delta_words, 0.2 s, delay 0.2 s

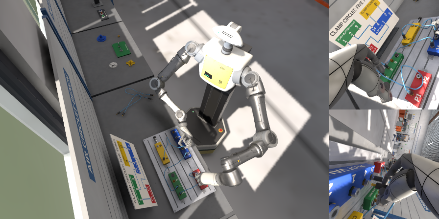R 135 1308 522, -41 50 -76, 87 -3 -49, 1, tips 18 38 122, 20 62 124, 7 49 67, -11 47 60. L 237 1188 266, 0 100 1, 99 0 -14, 14, tips 16 -29 122, 18 -72 123, 7 -47 81, -11 -44 71. Base. Camera 1406, 0 84 54, 100 0 0

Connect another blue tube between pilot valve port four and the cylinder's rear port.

R down 5 away 2 tipnear 4 tipright 1 close 1t496514494i502487493m500500500r500500500 L right 0 open 1t500500500i500500500m500500500r500500500 B500500500
